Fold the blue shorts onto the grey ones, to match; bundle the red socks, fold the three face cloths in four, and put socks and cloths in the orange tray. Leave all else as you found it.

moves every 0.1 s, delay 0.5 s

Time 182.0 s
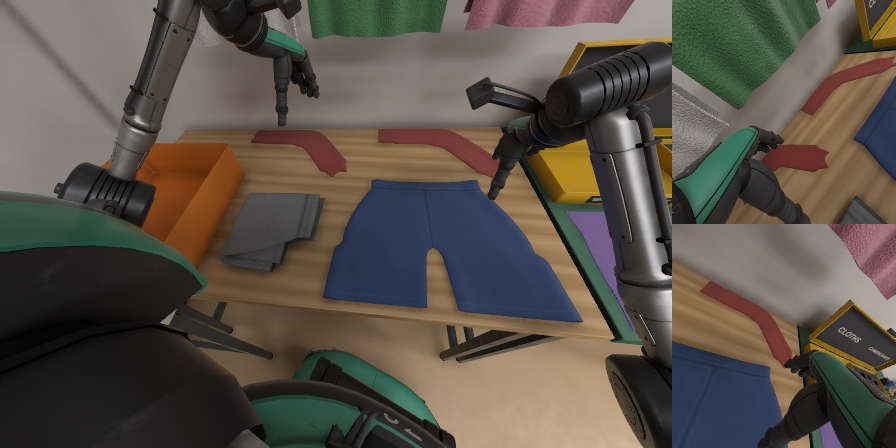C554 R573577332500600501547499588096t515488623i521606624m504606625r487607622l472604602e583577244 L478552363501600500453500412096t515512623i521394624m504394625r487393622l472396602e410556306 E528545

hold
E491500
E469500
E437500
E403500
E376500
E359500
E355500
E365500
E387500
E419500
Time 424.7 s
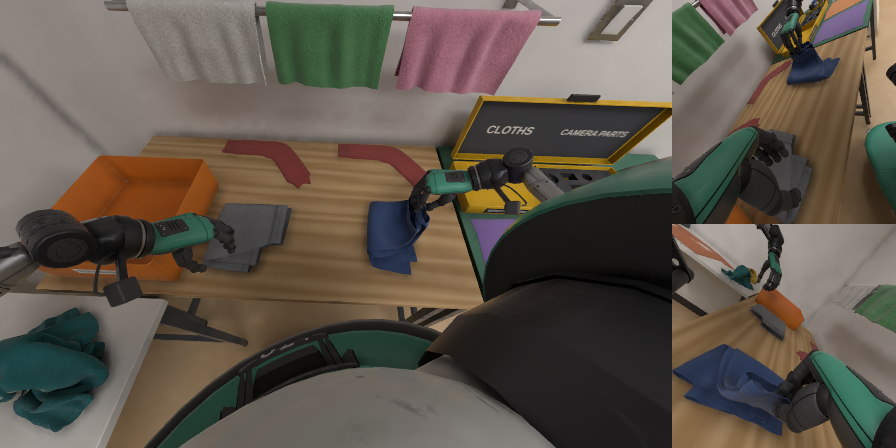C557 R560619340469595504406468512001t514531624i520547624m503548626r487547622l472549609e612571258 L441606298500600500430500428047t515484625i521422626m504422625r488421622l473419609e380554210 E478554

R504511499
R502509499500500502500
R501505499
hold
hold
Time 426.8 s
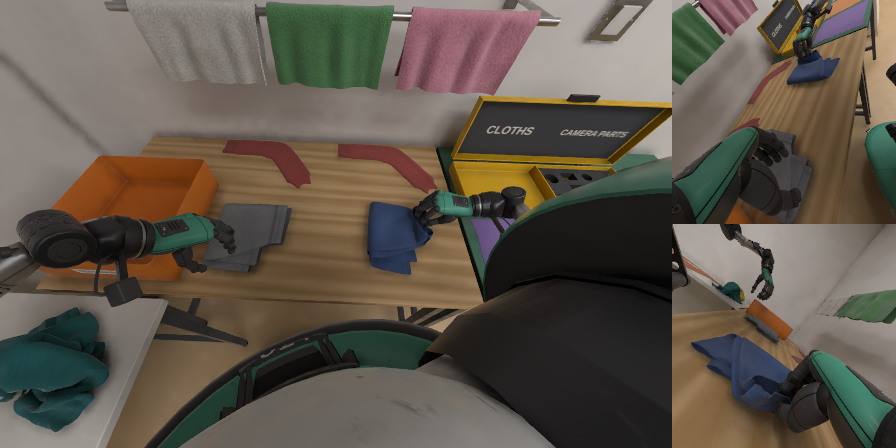C557 R564633340447584508417446512001t513531624i520547624m503548626r487547622l472549609e604580259 L441606298500600500430500428047t515484625i521422626m504422625r488421622l473419609e380554210 E478554

Rt501482501i499526500m501526500r501520500
Ri500519498m501517499r502508498
Rt500494500i500508499r501506498l501506499
R501499499t500499500r500505499
R501498499m500501500
hold
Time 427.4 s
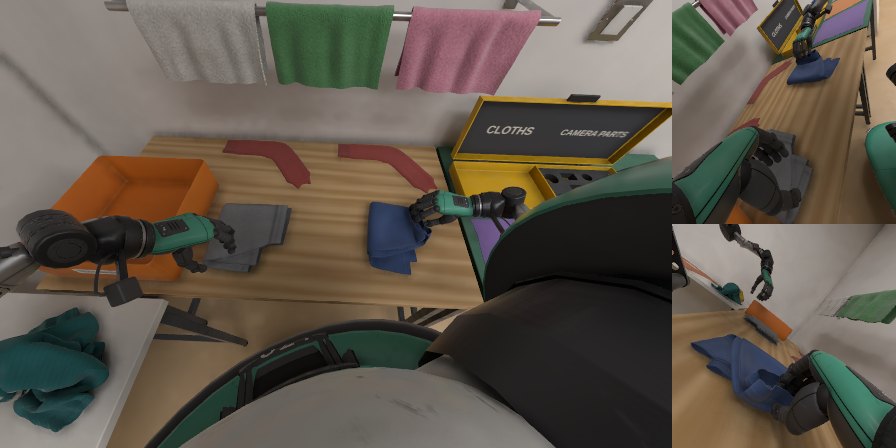C557 R564633340446584508417445512033t515521625i521570626m504570626r487572623l471574610e603581259 L441606298500600500430500428047t515484625i521422626m504422625r488421622l473419609e380554210 E478554

R501498500
R502497500
R505495499500499499500
R507493499500499498500
R509491499500500498500
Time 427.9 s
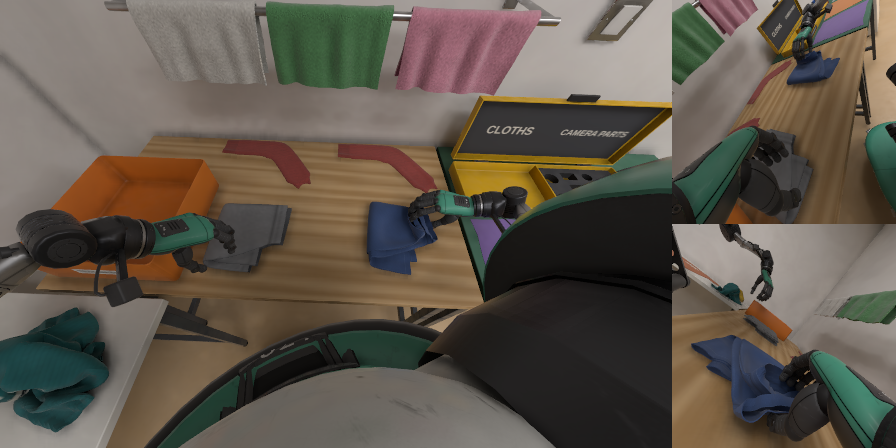C557 R565633339446584508417445512047t515516625i521578625m504578625r487578622l472580609e604580258 L441606298500600500430500428047t515484625i521422626m504422625r488421622l473419609e380554210 E478554

R509490499500500498500
R507489499500500497500
R505488500499500496500
R504487500499500496500
R503487500499500495500
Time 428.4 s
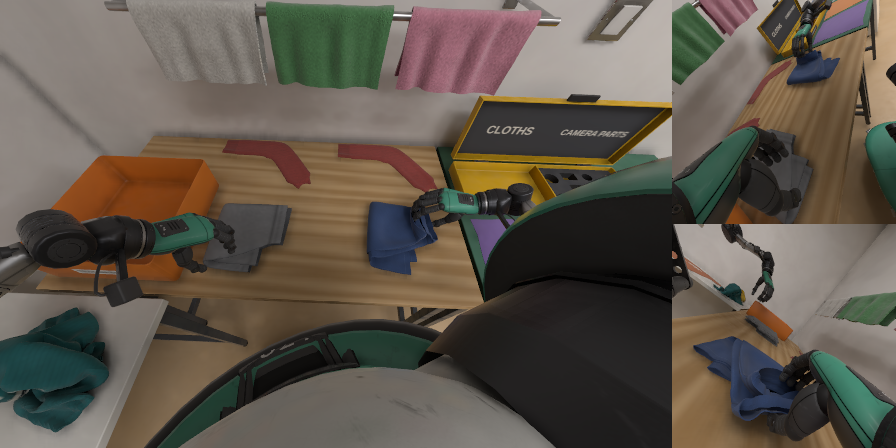C557 R568630339448585508416447512047t515516625i521578625m504578625r487578622l472580609e605579258 L441606298500600500430500428047t515484625i521422626m504422625r488421622l473419609e380554210 E478554

R501486500499500494500
R501485501499500493500
R500484501499500492500
R499484501499500492500e510485500
R499490501499500495500
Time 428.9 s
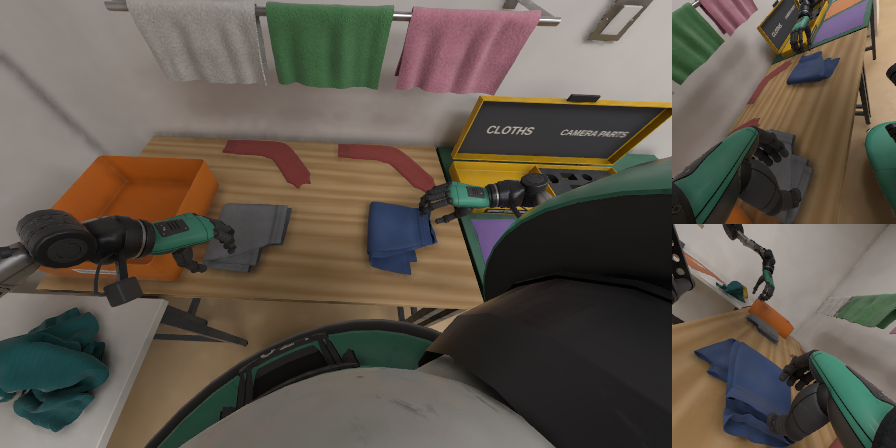C557 R571624339454588507412453512047t515516625i521578625m504578625r487578622l472580609e609575256 L441606298500600500430500428047t515484625i521422626m504422625r488421622l473419609e380554210 E478554

R500496500500500498500
hold
hold
hold
hold
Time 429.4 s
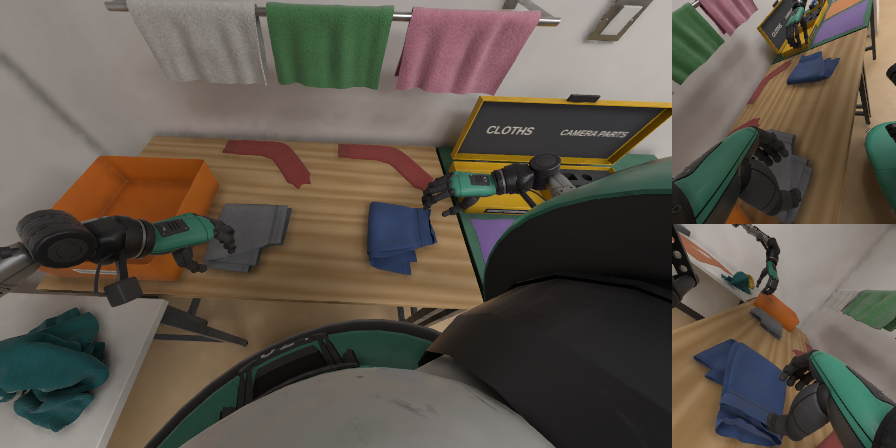C557 R571617339466594505407465513047t515516625i521578625m504578625r487578622l472580609e613569256 L441607298500600500430500428047t515484625i521422626m504422625r488421622l473419609e380554210 E478554

R496500502499500499500t500503500i500499500r500498500l500498500 L508500503500503500500t500497500i500502500m500501500r500502500l500502500
R492500503499500497500t500508499i500496500m500499500 L517500506501506499500t500493499i500504500m500502500
R489499505499500496500t500503500i500499500m499500500r500499500 L523500508501508499500t500498500i500502500m500501500
R488499505500500495500t500499500m500498500 L525500508501509499500t500501500
R487499505500500495500i500501500m500499500 L528501508501510499500i500499500
R486500504499500495500 L529501509501510498500
R485499505499500494500 L531500509502510498500
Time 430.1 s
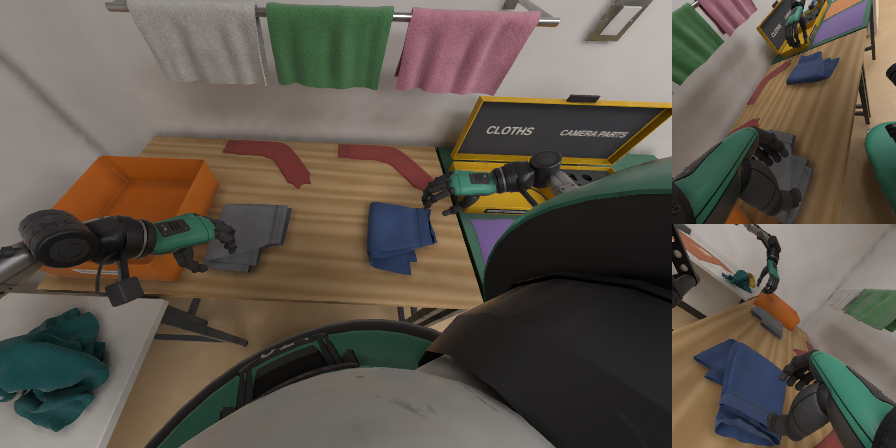C557 R570617340467594505407467513046t515517625i521577625m504578625r487577622l472579609e614568256 L443607299500600500428500430045t515483625i521423626m504423625r488422622l472420609e381557213 E478554

R484499506499500494500 L533501509502511498500
R484500506499500494500 L534502510501511498500
R484500506499500494500 L535502511501511498500
R483499505499500494500 L536502510501512498500
R483499506500500493500e503487517 L537502510501512497500
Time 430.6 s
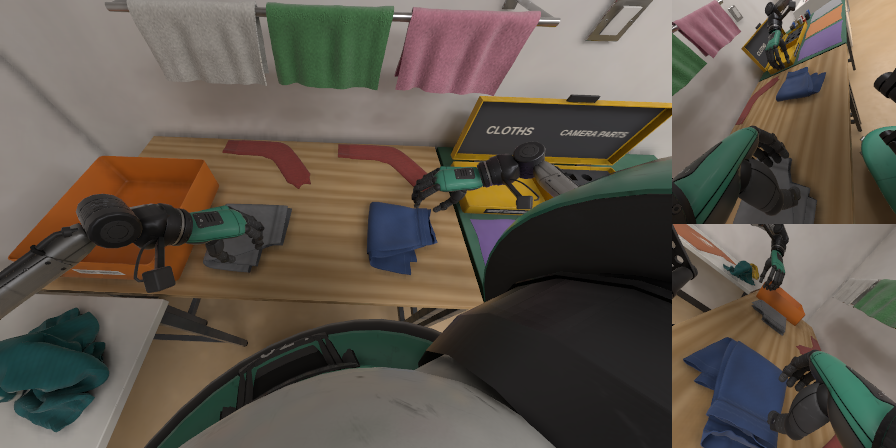C557 R563617342476597503404476514044t515518624i521576625m504576625r487577622l472578609e615566261 L457607303503600502417503444043t515482625i521424626m504424625r488423622l472421609e386565224 E478554

R483499505500500493500 L537503509501511497500
R483499505499500494500 L537503509501511498500
R483500505499500494500 L537504509501511498500
R484501504499500494500 L537505509501511497500
R485502504500500494500 L535506509501510497500
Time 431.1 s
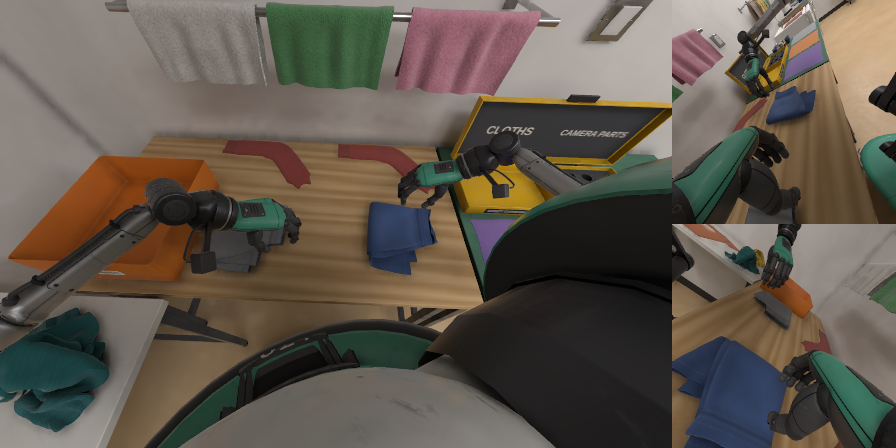C557 R555617345488599501402488514044t515518625i521576625m504576625r487577622l472578609e616561269 L476608308507600502407507463043t515482625i521424626m504424625r488423622l472421609e396572239 E478554

R485503504500500495500 L534508508501510498500
R485504504500500495500 L533510507501510498500e526502519
R485504504499500495500 L533510506501509497500e526501518
R487505503499500495500 L531511506501508498500
R487505503500500495500 L529511506500508498500
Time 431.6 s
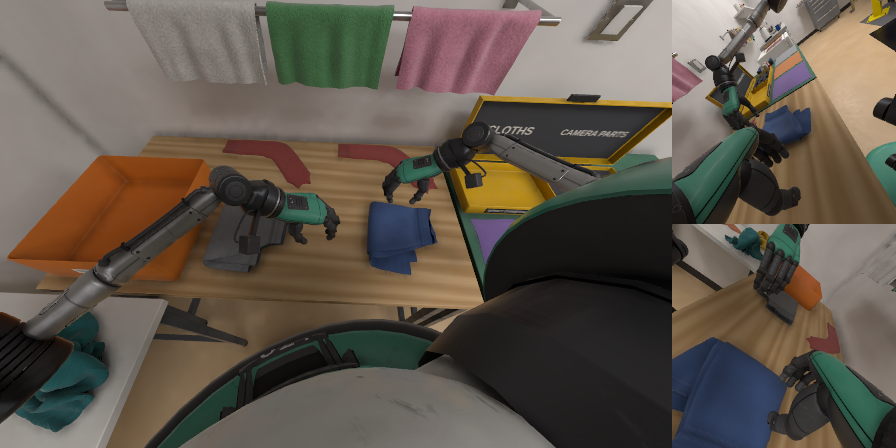C557 R547617348500600499401500514044t515518625i521576625m504576625r487577622l472578609e614557279 L496610313512599502402512483043t515482625i521424626m504424625r488423622l472421609e410576252 E478554

R488505502500500496500 L527511506500507498500
R489505502500500496500 L525511505501506498500
R491506502500500496500 L523511504501506499500
R491505502500500497500 L521510503500505499500
R492504501500500497500 L519508503500505498500e518495509
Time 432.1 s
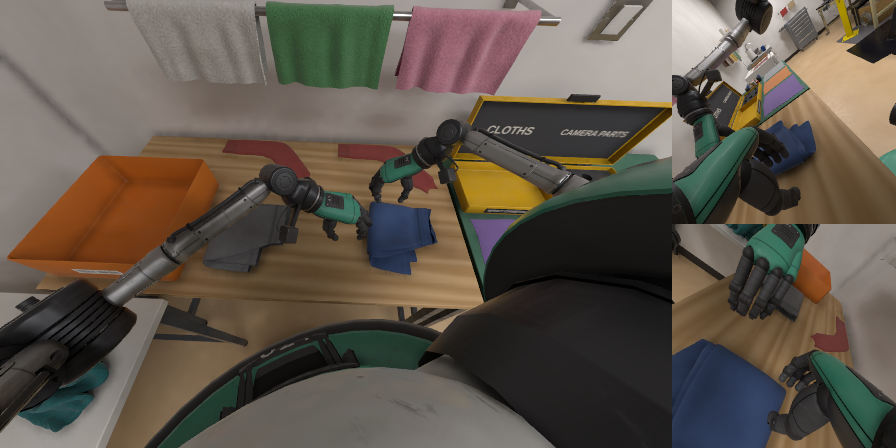C557 R540619350510599498402510514044t515518625i521576625m504576625r487577622l472578609e608562285 L514616317515599500401515500043t515482625i521424626m504424625r488423622l472421609e425576262 E478554

R493503501500500497500 L516507502500504499500e513492510
L509504502e507494506
Le502498502
R500500500
hold
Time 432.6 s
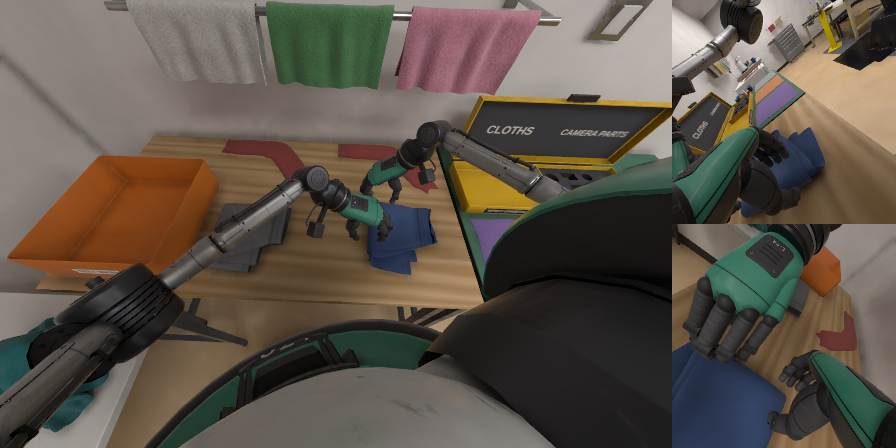C557 R535622351517599497402517514044t515518625i521576625m504576625r487577622l472578609e603566288 L526621319518598497402518511043t515482625i521424626m504424625r488423622l472421609e437576266 E478554

L500500500
R500504500 L500504500
R500508499500500501500 L501508500e500498501
R500512499 L500512500501500500500e500495503
R499514499500500502500 L500514501e500494504
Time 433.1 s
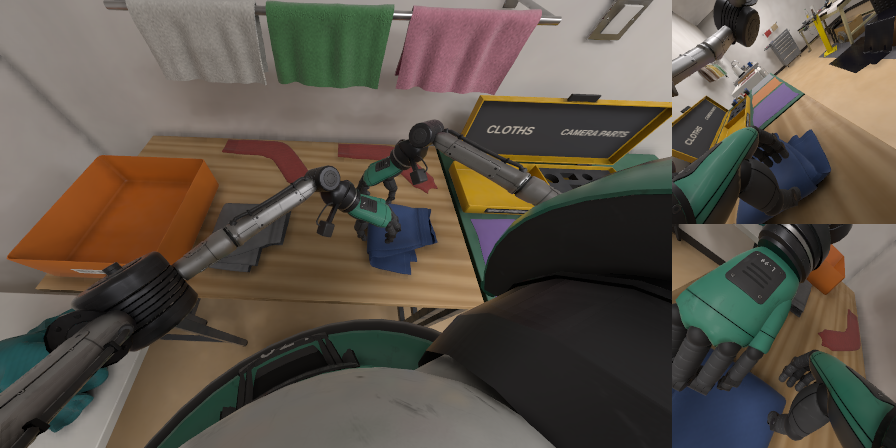C557 R533623351519598497403519514044t515518625i521576625m504576625r487577622l472578609e602567289 L530623319518598497403519514043t515482625i521424626m504424625r488423622l472421609e439574268 E478554

R499515499 L500514501e501494504
R500515499500499501500 L500514501e502496504
R500512500501499501500 L500512501e502497503
R499511499501500501500 L499510501500500501500e503498502
L500506500e502499501
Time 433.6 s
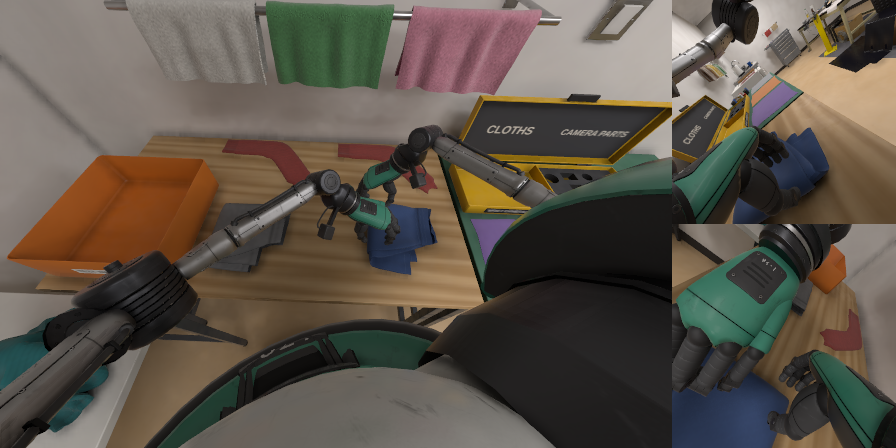C557 R533627351518598497403518514044t515518625i521576625m504576625r487577622l472578609e602569288 L530627320518598498403519514043t515482625i521424626m504424625r488423622l472421609e440573269 E478554

hold
hold
R500500500
hold
R500502500 L499501500
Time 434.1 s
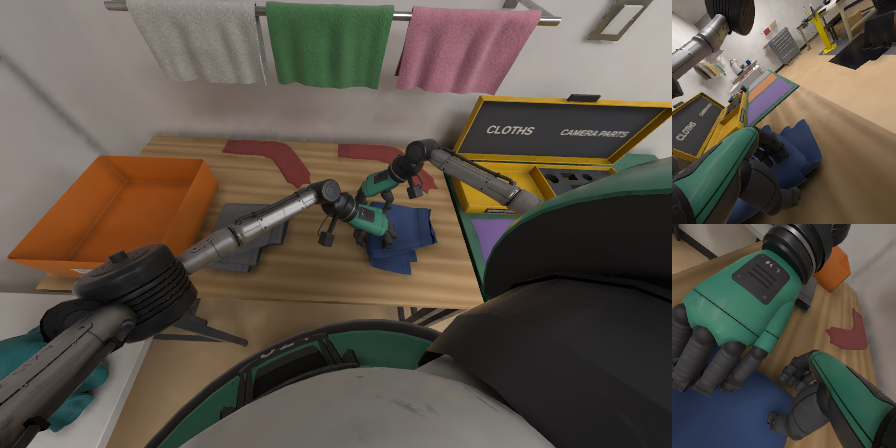C557 R533634351516599498402516514044t515518625i521576625m504576625r487577622l472578609e601571287 L530634320518598498403518514043t515482625i521424626m504424625r488423622l472421609e441571270 E478554

R500503500 L499503500
R500505500 L500505500
R501505500500500501500 L500506500
R501506500 L500506500
R501506500 L500506500
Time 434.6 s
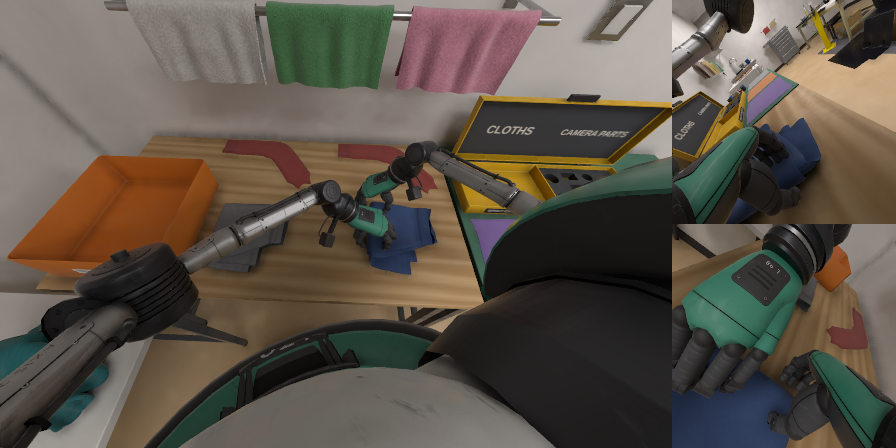C557 R533634351516599498402516514044t515517625i521576625m504576625r487577622l472578609e601571287 L530634320518598498403518514043t515482625i521424626m504424625r488423622l472421609e441571270 E478554

R500498500 L500500500
Lt499500500
hold
hold
hold
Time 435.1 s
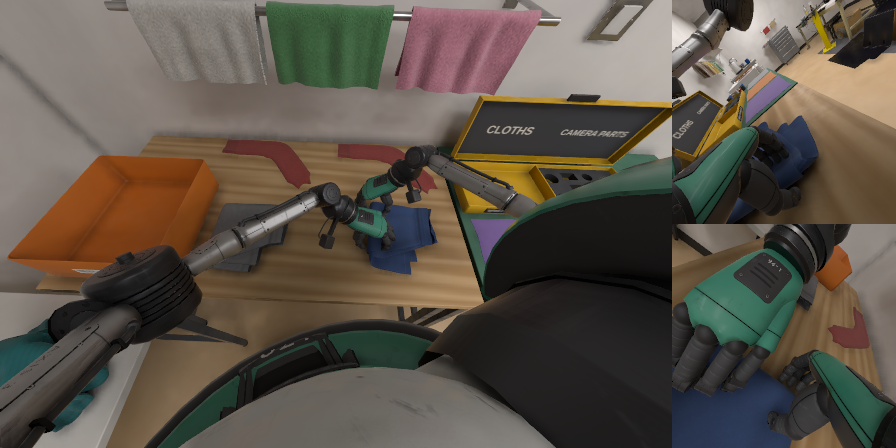C557 R533637351515599498402515514044t515517625i521576625m504576625r487577622l472578609e600572287 L530636321518598498403518514044t516482625i521424626m504424625r488423622l472421609e442572270 E478554

hold
hold
R500501500 L500501500m500501500
R500502499 L500502500
R500503499 L500503500
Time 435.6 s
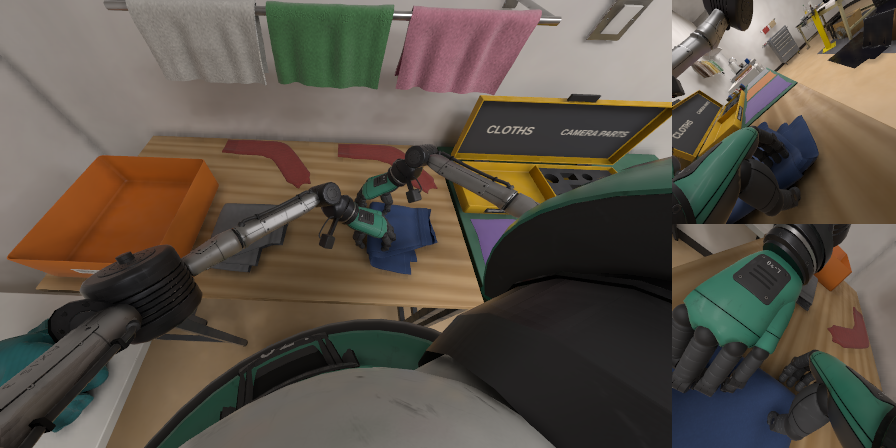C557 R533636351515599498402515514044t515517625i521576625m504576625r487577622l472578609e600572287 L530636320518598498403518514043t515482625i521424626m504424625r488423622l472421609e442572270 E478554

R501503500
R501504500 Lt500501500
hold
R501503500
Lm500499500
hold
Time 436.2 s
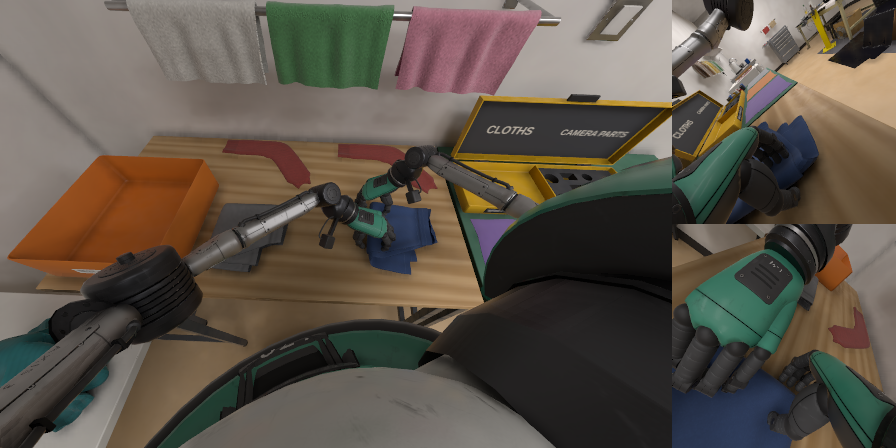C557 R533637351515599498402515514044t515517624i521576625m504576625r487577622l472578609e600572287 L530636320518598498403518514043t515482624i521424626m504424625r488423622l472421609e442572270 E478554

hold
Ri499501500
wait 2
Rt500505500i500496501m500496501r500495500l500496500 Lt500496500i500506500m500505500r500505500l500505500
Rm500496500
Rt500505500i500496500m500495500r500495500l500496500 Lt500495500i500506500m500505500r500505500l500505500
Rt500505500i500493500m500494500r500495500l500496500 Lt500495500i500506500m500505500r500506500l500505500
R502503500t500505500i500493500m500495500r500495500l500496500 Li500506500m500505500l500505500
R501502500t500505500m500495500r500495500l500495500 Lt500496500i500507500m500505500r500506500l500505500
Rt500506500i500493500m500495500r500495500l500495500 Lt500495500i500507500m500505500r500506500l500505500
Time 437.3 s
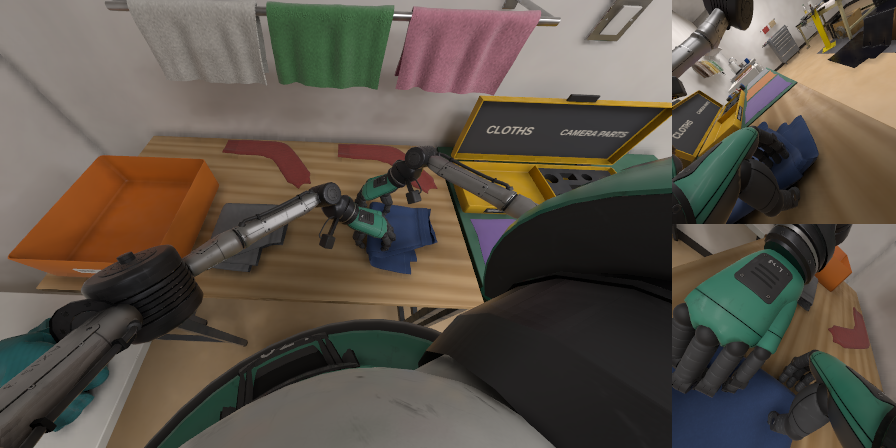C557 R533637351514599498402514514040t515520625i521575626m504574626r487573622l472576609e600572287 L530636321517598498403517514039t515481624i521428626m504427625r488427622l472425609e442572270 E478554

Rt500506500i500493500m500495500r500495500l500494500 L500503500t500495500i500508499m500506500r500506500l500505500
R500503500t500507499i500492499m500494499r500495500l501494500 Lt500495500i500508499m500506500r500506500l500505500
Rt500508499i500492499m500494499r500495500l501494500 Lt500494500i500508499m500506500r500506500l500505500
Rt500504499i500492499m500495500r500494500l500494500 Lt501494500i500507500m500506500r500506500l500505500
R500502500t500503499m500495500r500494500l500494500 Lt501493499i500508499m500507499r500506500l500505500
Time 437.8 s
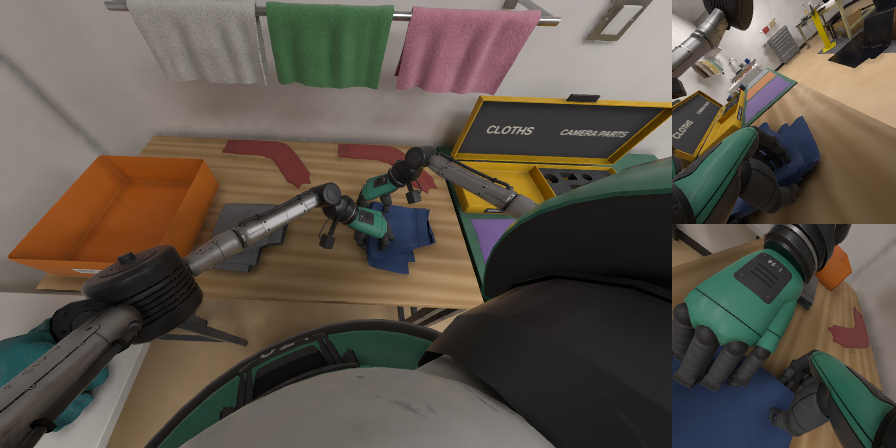C557 R533637351515599498402515514029t515523625i521567626m504567626r487567622l472569609e600572287 L530636320518598498403518514028t515477625i521435626m504432626r488435622l472432609e442572270 E478554

Ri500493499m500495500r500494500l500494500 L498504500t501492499i500503499m500507499r500506499l500505500
Ri500493499m500494499r500494500l500494500 Lt501497499m500507499r500506499l500505500
R501503500m500494500r500494499l500494500 Lm500506500r500506499l500505500
Ri500493500m500495500r500494499l500494500 Lt501490497i500508497m500503498r500503500l500505500
Ri499493499m500495500r500494499l500494500 Lt502480494i499513496m500505497
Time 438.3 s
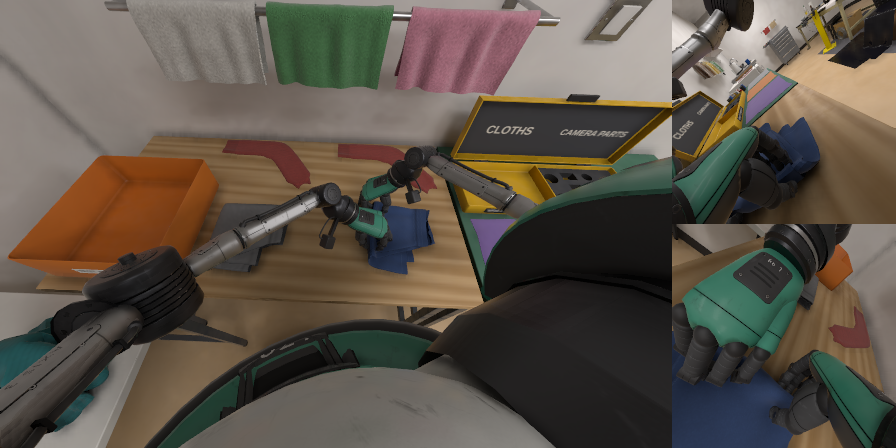C557 R533637351515599498402515514021t515524625i521559626m504560626r487559622l472560610e600572287 L531636321518598498403518514018t514473625i521441627m504439626r487443622l472440609e442572270 E478554

Ri499492498m500494499r500495500 L498504500t503472490i499517494m501507496
Ri499497499m500493499
Rt500510499i499494498m500498499
Rt501521495i499489496m500496497 L500504499r500503499
Rt502530492i499483494m501494496 L500503499i499516494m500506498l501501500
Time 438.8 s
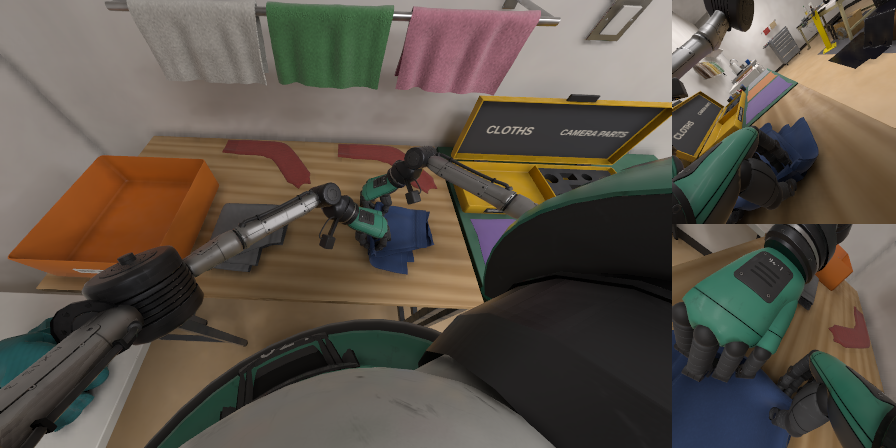C557 R533637351515599498402515514016t515523625i522554627m504554626r487551622l472551610e600572287 L530636321518598498403518514009t514468624i521445625m504443625r487448622l472447609e442572270 E478554

Rt503533490i498482493m501492496 Lt504477492
R502502501500500499500t503530490m501492496 L501504499500500500500t504477491m500507497
R504502500t503530490m501490496 L502504499t504476491i499517493r501504499l500501500
R505503500499500499500t503531489 L503504499499500499500m500507497l500502500
R505502500499500499500 L503503499
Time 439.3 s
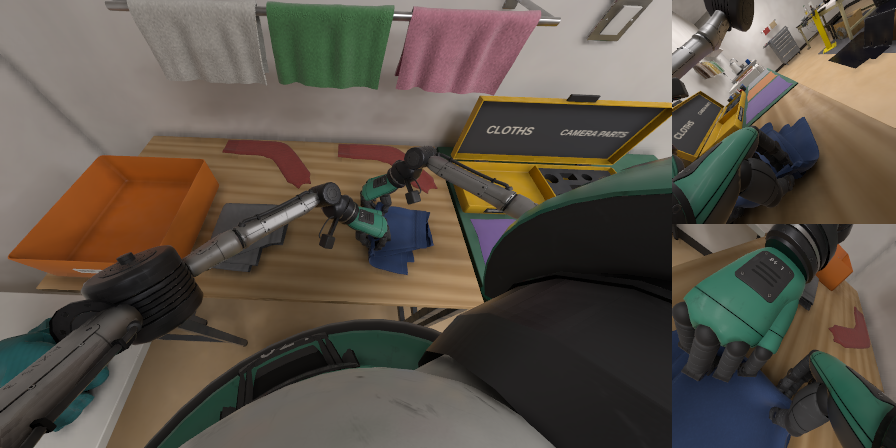C557 R533637351515599498402515514011t515526624i522551626m504551626r487548622l472549610e600572287 L530636321518598498403518514005t514465623i521445626m505444625r487448622l472448609e442572270 E478554

R505502500t502532489m500490495 L504503498m500507497r501505498
R505503500500499499500 L504503498500500499500t503475490i496516494
R505502500500499498500 L504503498
R505502500 L503503498499500499500m501507497r501505498
R505502500500500499500 L504503498499500499500t504474490
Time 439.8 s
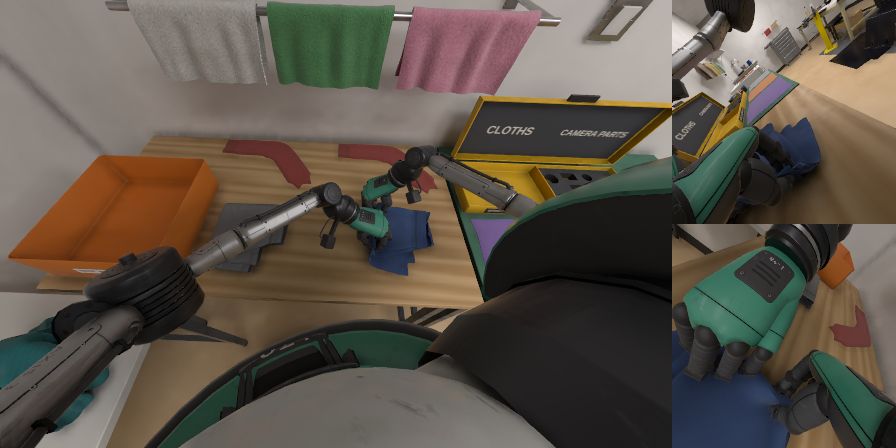C557 R534637351517599497402517514008t516527625i526549625m505551626r487549622l472549610e601572287 L532635321520598498403520514004t515465624i524447626m504445625r487449623l473450609e443573270 E478554

R505502500500500499500 L504503498i498517493m501507497l500501500
R505502500 L505503498500500499500
R504502500499500499500 L504502498
R504502501 L504503498499501499500i494514494m500508497
R504502501500500499500 L504503499499501499500
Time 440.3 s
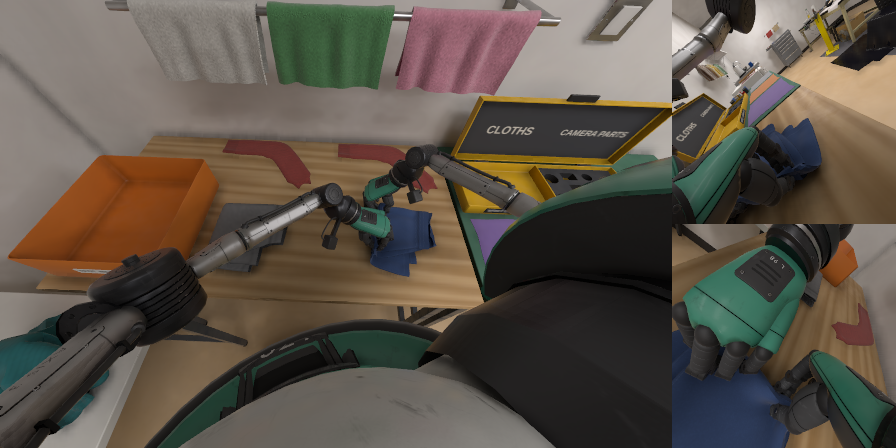C557 R536637351519598497403519514008t516527625i526549625m506551626r487549622l472549610e601571287 L533635320521598498403522513004t514465624i522447626m504446625r487450622l473450609e444573270 E478554

R505502500500500498500 L504502498499500498500t504472489
R505502500 L503502498i494515493
L502503499
Li497517493
hold
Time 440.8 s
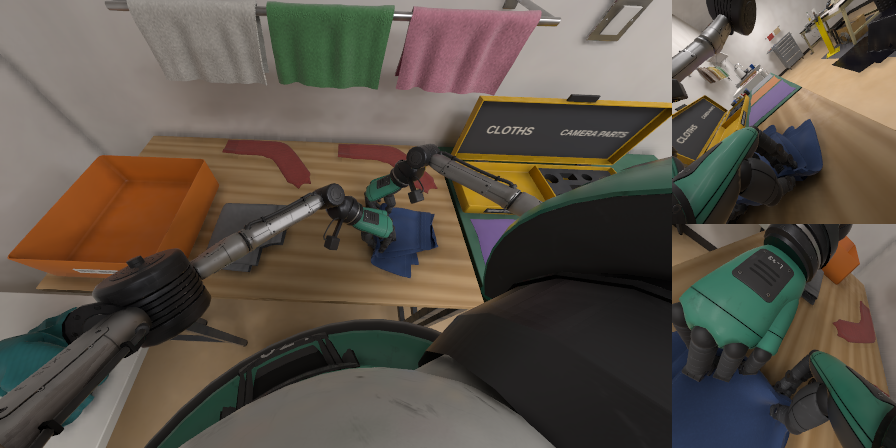C557 R537637350521598497403521514008t516527625i526549625m506551626r487549622l472549610e602570287 L535635320523597497404523514004t514466624i525449626m504446625r487450622l473451609e445573270 E478554

hold
R501503501 Lm501508496
hold
hold
R502501501 L500502500
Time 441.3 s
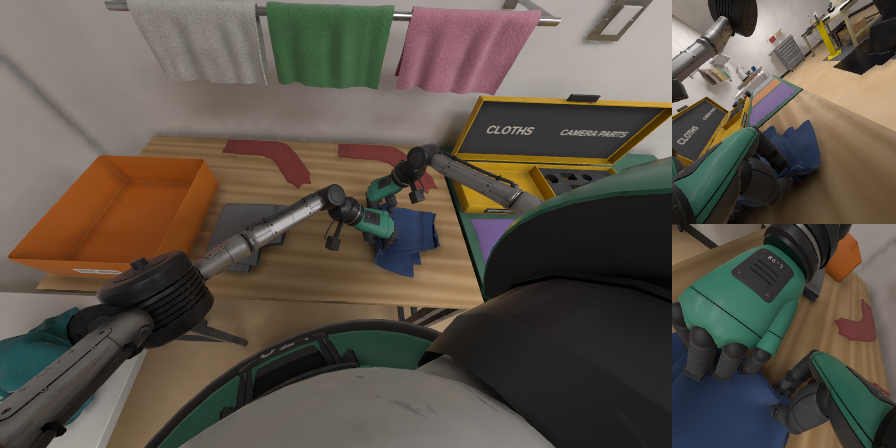C557 R538637350522598497403522514008t516527625i526549625m506551626r487549622l472549610e602570287 L536635320525597497404525514003t511466624i516448626m504447625r487451622l473451609e446574269 E478554

R502500501 L500500500t506472489
R502498501 L500499500
R501497501 L500498500500500501500
R501495500 L500497500
R501494500 L500495500
R500493500500499500500 L500494500
R500493501 L500493500
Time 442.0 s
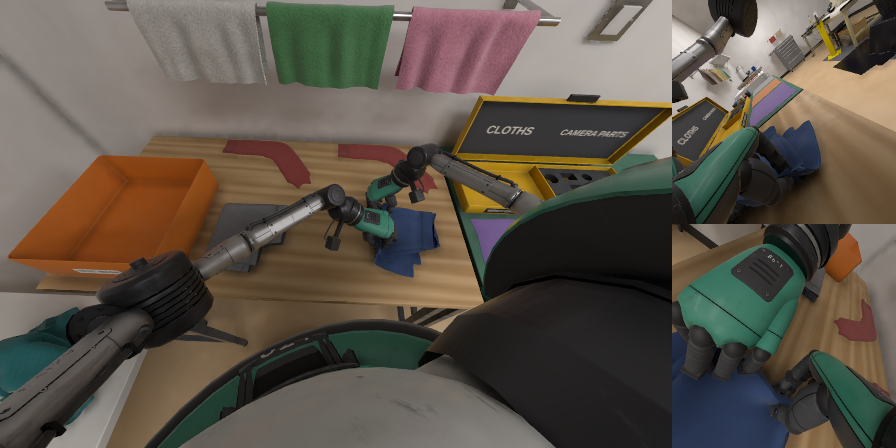C557 R538637350522598497403522514008t516527625i526549625m506551626r487549622l472549610e602570287 L536635320525597497404525514003t511466624i517448626m505447625r487451622l473451609e445574269 E478554

R500492501 L500493500500500501500
R500491500 L500492499
R500490500 L501491499
R500489500 L500490500
R500488500 L500489500500500501500
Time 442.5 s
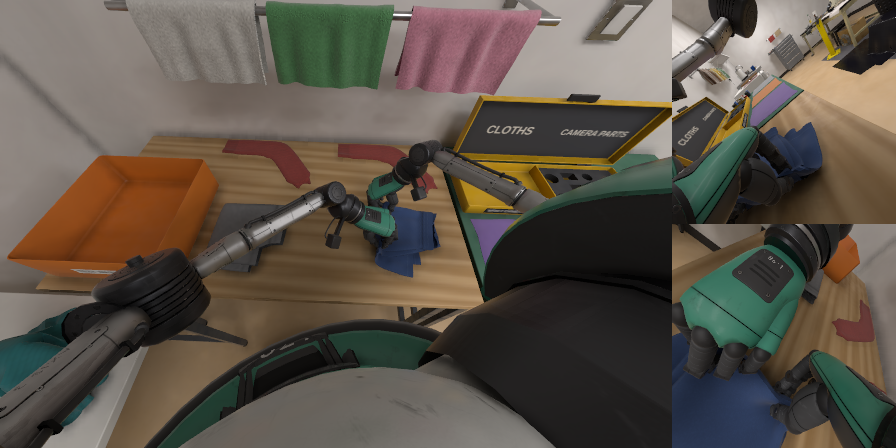C557 R538634350522597497403522513007t516527625i526549625m506551626r487549622l472549610e603569287 L536632319524597497404524514003t511466624i517448626m505447625r487451622l473451609e444573270 E478554

R499487500 L500488500
R499486501 L500486499500499501500
R499484501 L499484499500499501500
R499481500500500501500 L498482500e492489506
R498479499500499502500 L498480500500500502500e491484508
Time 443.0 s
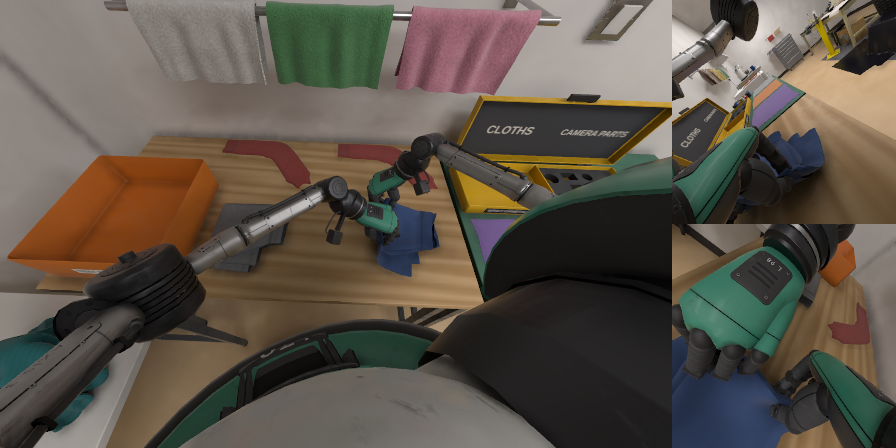C557 R538629350522598497403522513007t516527625i526549625m506551626r487549622l472549610e604567287 L536628319523597497404523514003t511466624i517448626m505447625r487451622l473451609e443571271 E478554

R497479499500499502500 L498479499e491481509
R497479500500499502500 L498478499500499502500e491484508
R496479500500499502500 L497478499e492487505
R496479499 L497479499500499501500e492489504
R494479499500499501500 L495480500500499501500
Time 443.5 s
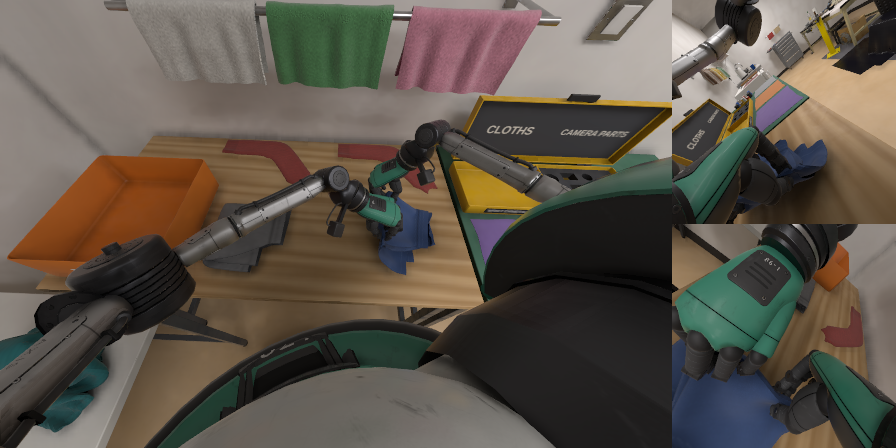C557 R538621350521598497403521513007t516527625i526549625m506551626r487549622l472549610e606563288 L535620319521598497403521514003t511466624i517448626m505447625r487451622l473451609e439566274 E478554

R492482499500499502500 L493482499500499502500
R488481500 L489481499
R484481499500499501500 L486481498500499501500
R480481499500498501500 L482481499500499501500
R478483499 L479482499500499501500
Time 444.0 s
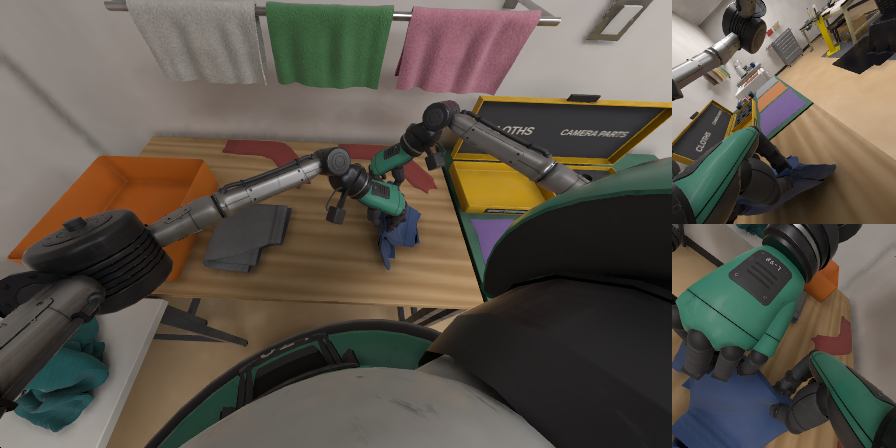C557 R536610350518598498402518512007t516527625i526549625m506551626r487549622l472549610e606561289 L534609319517598498402518512003t511466624i517448626m505447625r487451622l473451609e434559277 E478554

R477485499500499501500 L477484499500499501500
R476487498500499501500 L477487498499498501500
R477490498500499501500 L479491498
R478493499500499501500 L480494498500499501500
R479496499500499500500 L480496499
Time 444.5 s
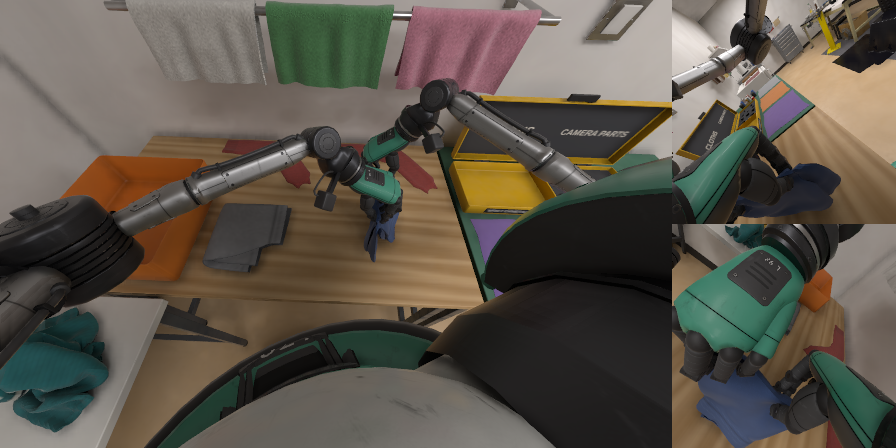C557 R528600349515599499402515510007t516527625i526549625m506551626r487549622l472549610e602562294 L526599319515599499402515511003t511466624i517448626m505447625r487451622l473451609e426554276 E478554

R479497499500499500500 L480496499
R480497499500499500500 L481497499
R480497499 L480498499499499500500
R480497499500499500500 L481498498
R480497499 L481498498500499500500
